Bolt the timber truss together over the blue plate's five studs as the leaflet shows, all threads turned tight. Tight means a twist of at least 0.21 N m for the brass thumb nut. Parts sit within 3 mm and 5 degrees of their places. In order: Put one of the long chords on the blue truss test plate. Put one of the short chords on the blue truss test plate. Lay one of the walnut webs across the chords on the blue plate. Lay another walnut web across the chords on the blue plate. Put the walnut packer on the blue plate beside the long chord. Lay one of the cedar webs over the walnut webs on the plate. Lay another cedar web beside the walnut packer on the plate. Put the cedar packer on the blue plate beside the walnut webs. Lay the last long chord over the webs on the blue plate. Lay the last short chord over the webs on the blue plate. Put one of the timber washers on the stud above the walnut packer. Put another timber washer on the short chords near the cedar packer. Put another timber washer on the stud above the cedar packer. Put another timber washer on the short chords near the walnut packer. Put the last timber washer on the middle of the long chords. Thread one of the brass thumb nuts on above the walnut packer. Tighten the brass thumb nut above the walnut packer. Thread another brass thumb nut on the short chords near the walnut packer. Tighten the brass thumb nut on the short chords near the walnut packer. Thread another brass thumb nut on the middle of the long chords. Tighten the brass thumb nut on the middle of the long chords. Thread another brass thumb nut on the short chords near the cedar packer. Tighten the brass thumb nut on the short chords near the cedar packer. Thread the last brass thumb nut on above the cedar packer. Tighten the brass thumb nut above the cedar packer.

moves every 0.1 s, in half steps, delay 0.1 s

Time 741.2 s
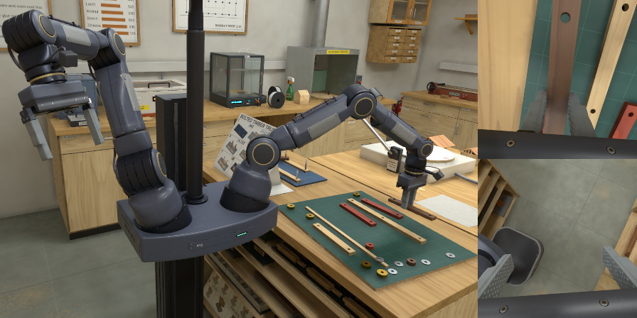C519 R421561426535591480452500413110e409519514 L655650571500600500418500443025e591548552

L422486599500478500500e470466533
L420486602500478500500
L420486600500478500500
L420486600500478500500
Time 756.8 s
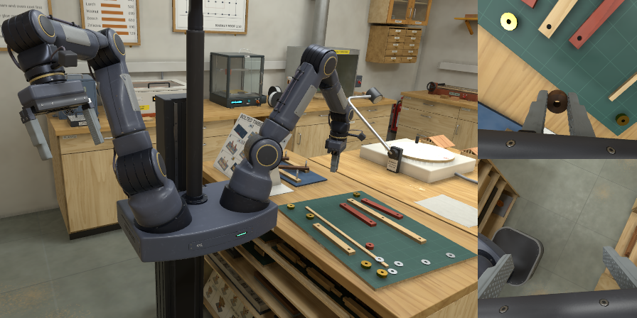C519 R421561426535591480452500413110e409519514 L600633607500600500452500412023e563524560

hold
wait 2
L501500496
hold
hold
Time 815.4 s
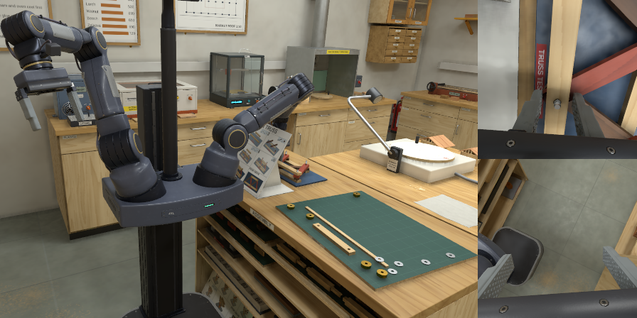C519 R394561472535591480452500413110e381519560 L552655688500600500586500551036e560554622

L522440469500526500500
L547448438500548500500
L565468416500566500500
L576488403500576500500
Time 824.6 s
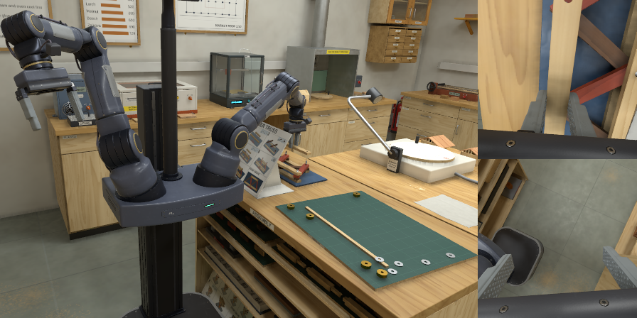C519 R394561472535591480452500413110e381519560 L574643709500600500414500449025e549555641

hold
L499498496
L499498494
hold
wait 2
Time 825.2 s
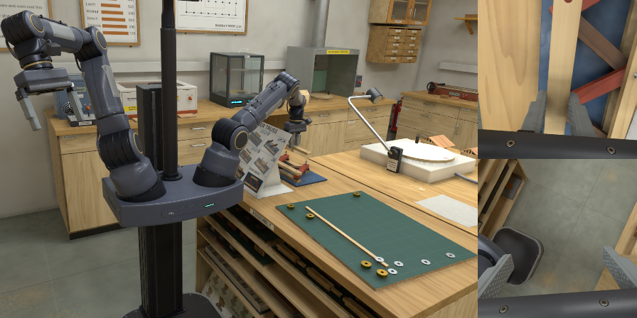C519 R394561472535591480452500413110e381519560 L574643709500600500414500449025e549555640

L498508500500498500500e508510498
L500520500500496500500
L500526498
L500524498500502500500
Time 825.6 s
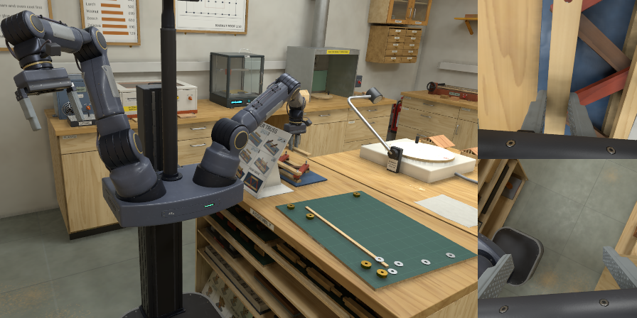C519 R394561472535591480452500413110e381519560 L574646709500600500415500447025e550558641

L498522498
L498520498
L500518498
L500514500
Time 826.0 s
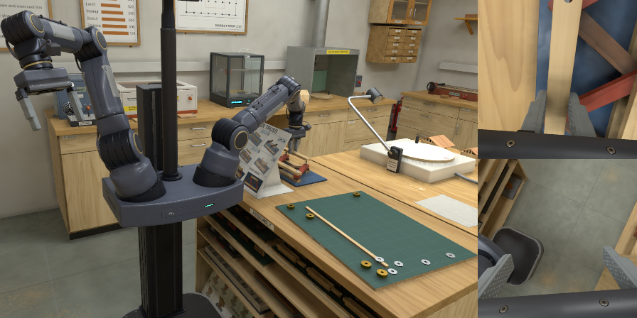C519 R394561472535591480452500413110e381519560 L574651709500600500414500448025e551560642

L500512502499500504500
L500512502496500509500
L500510500
L500506500
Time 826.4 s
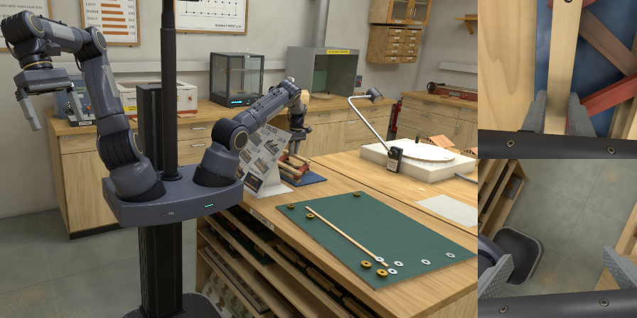C519 R394561472535591480452500413110e381519560 L574654709495600497414495449025e552564643

L502504498
L503504495
L503502495500500500500
L502502498
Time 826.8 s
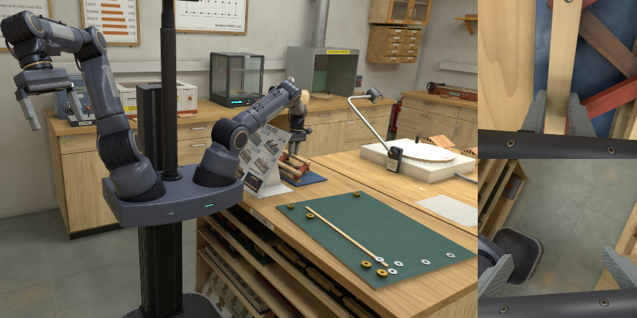C519 R394561472535591480452500413110e381519560 L574655709495600498414495449025e552564643

L500506500503500495500
L498508498506500491500
L498504498
hold
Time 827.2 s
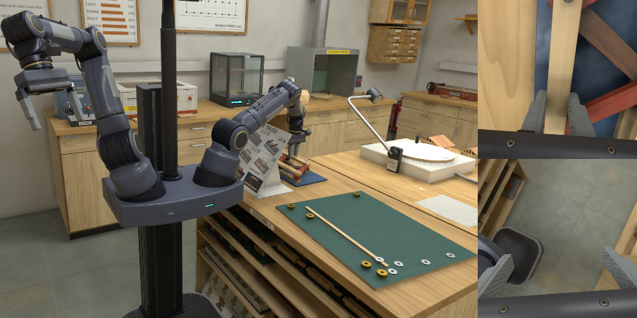C519 R394561472535591480452500413110e381519560 L574657709499600500414500449025e552563642

hold
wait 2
L498498500
hold
hold
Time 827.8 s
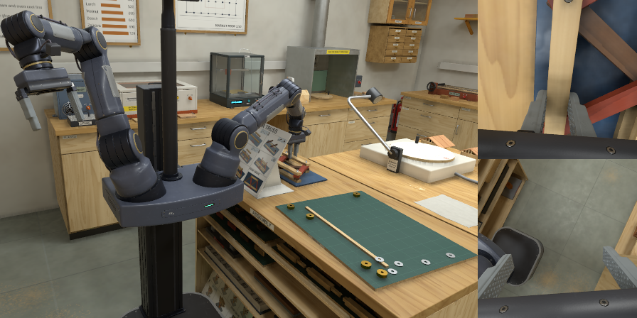C519 R394561472535591480452500413110e381519560 L574657709499600500414500449025e552563643

L498498498
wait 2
L498500498500500498511
hold
L498500498500500500500
hold
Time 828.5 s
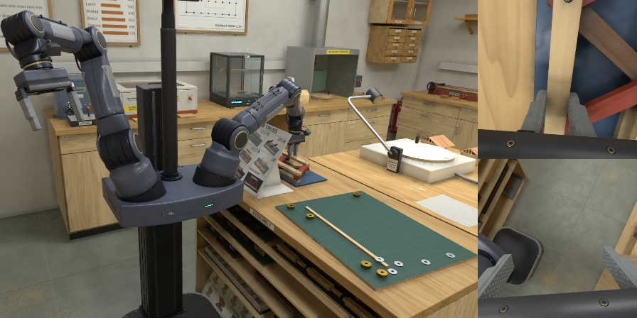C519 R394561472535591480452500413110e381519560 L574657709500600500414500449032e552563643

hold
hold
L500484498
L500460498
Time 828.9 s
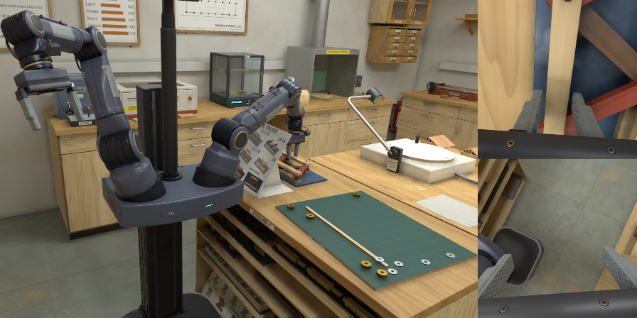C519 R394561472535591480452500413110e381519560 L574656709500600500414500449036e552562642

L504444481
L514442446500498500500
L525456411500496500500
L529478390500494500500
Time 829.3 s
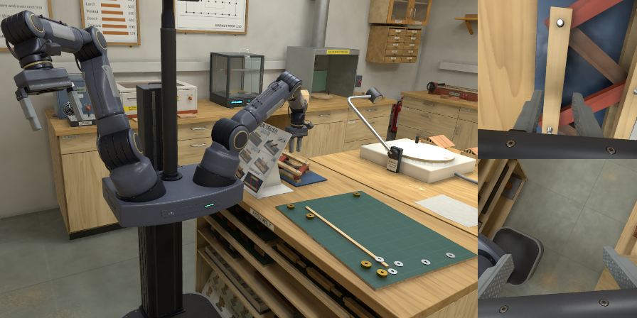C519 R394561472535591480451500413110e381519560 L577645699500600500415500447036e551551634

L532494377500494500500
L532500377500494502500
L534500375498494500500
L532498377498494500500
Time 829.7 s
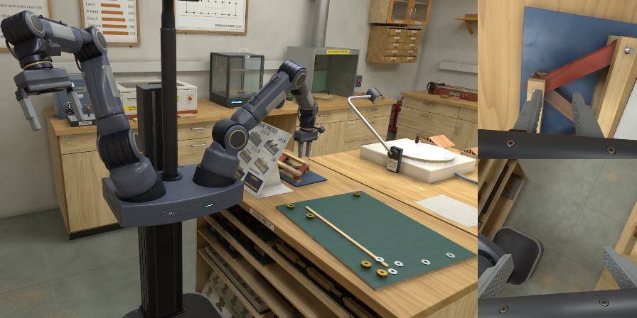C519 R394561472535591480452500413110e381519560 L584645673500600501418500443036e551540619

L534498375498494500500e496468438
L532500377500494500500
L533500379500494500500
L533500379500494500500
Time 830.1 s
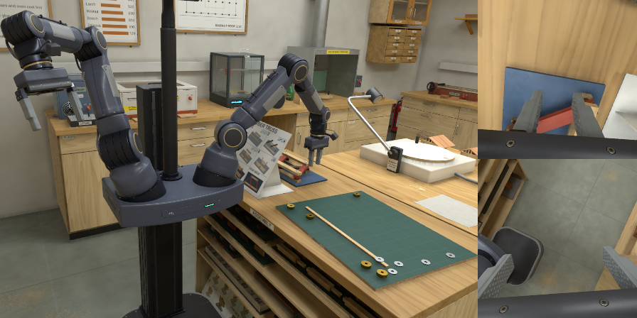C519 R394561472535591480452500413110e381519560 L592645646500600500420500440036e549534606

L532500377498494500500
L532500375498494500500
L532498377500494500500
L533500379500494500500
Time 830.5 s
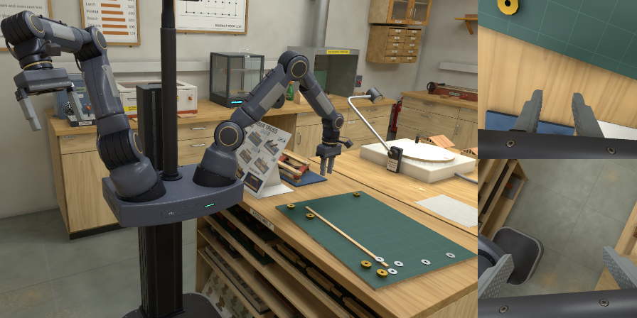C519 R394561472535591480452500413110e381519560 L599645620500600500423500436036e549531596

L534500375498494500500
L532500377498494500500
L533500381500494500500
L532500377500494500500
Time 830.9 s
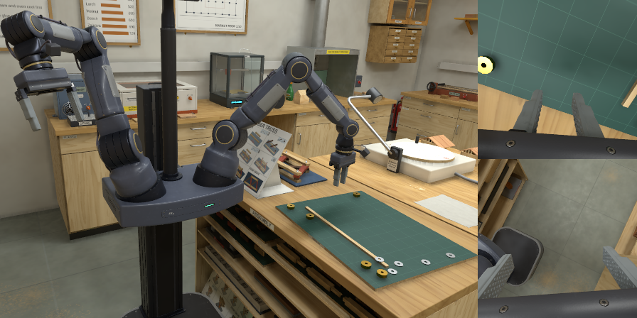C519 R394561472535591480452500413110e381519560 L607645592500600500426500433036e551533586

L531498380500494500500e512520436
L532498377500494500500e513526432
L533500381498494500500e514530438
L531500388498494498500
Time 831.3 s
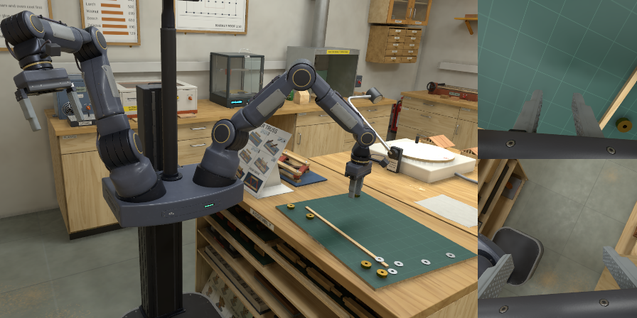C519 R394561472535591480452500413110e381519560 L615645566499600500429500429036e554538572

L524500407
L517500433500498500500
L511498461500498500500
L503498485
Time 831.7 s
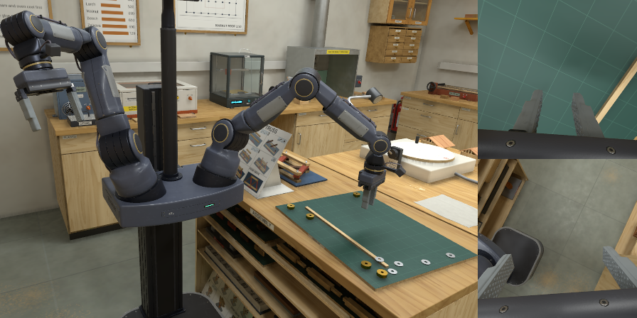C519 R394561472535591480452500413110e381519560 L619646551500600501431500428036e555543564

hold
hold
hold
hold
hold
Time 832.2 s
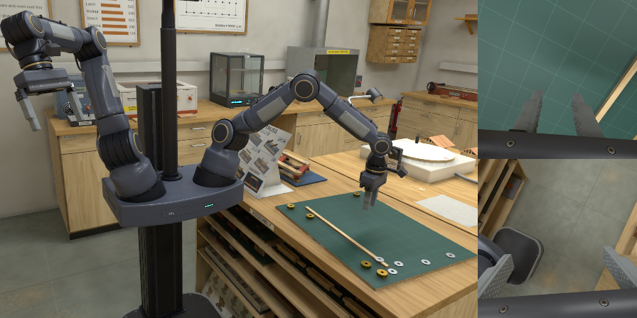C519 R394561472535591480452500413110e381519560 L619645550500600500431500428036e555543564

L499498504
hold
L499498504
hold
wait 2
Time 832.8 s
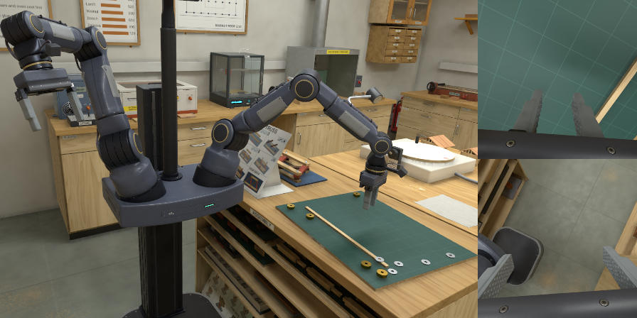C519 R394561472535591480452500413110e381519560 L619645551500600500431500428036e555543564

B507500500
B519500500
B532500500
B543500500
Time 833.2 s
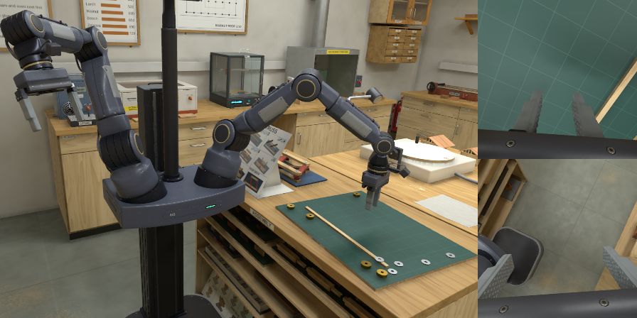C519 R397561466536591480452500413110e385519554 L623645545500600500431500428036e559543558

B554500500
B559500500
B561500500
B562500500
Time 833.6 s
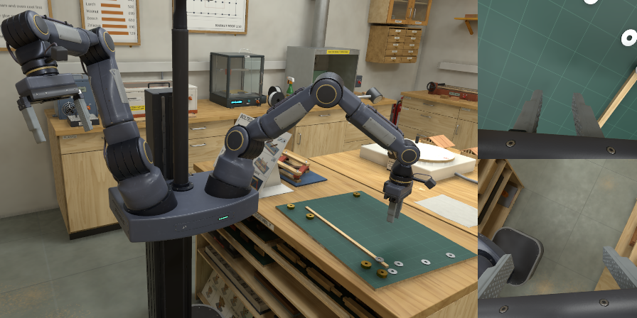C519 R410561444535591480452500413110e398519533 L636645523500600500431500428036e572543537

B559500500
B552500501
B543500501
B531500500
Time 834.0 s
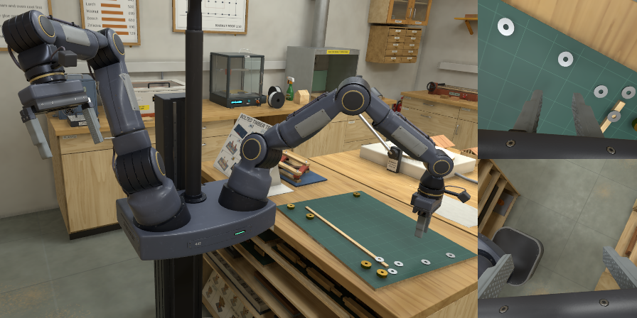C519 R423561424535591481452500412110e410519513 L648646504500600501431500427036e583543517

B518500500
hold
hold
hold
